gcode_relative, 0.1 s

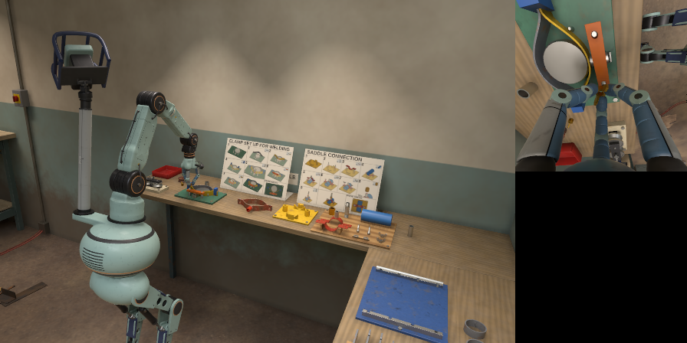R 410 -19 936, 0 1 -100, -76 65 0, 11, tips 0 -14 147, 11 7 147, -11 7 147. Base. Camera -1232 -1170 1685, 86 39 -32, 42 -91 3

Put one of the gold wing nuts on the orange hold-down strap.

G91 G1 X0.0 Y0.0 Z0.0 A0.0 B0.0 C0.0 S0.0
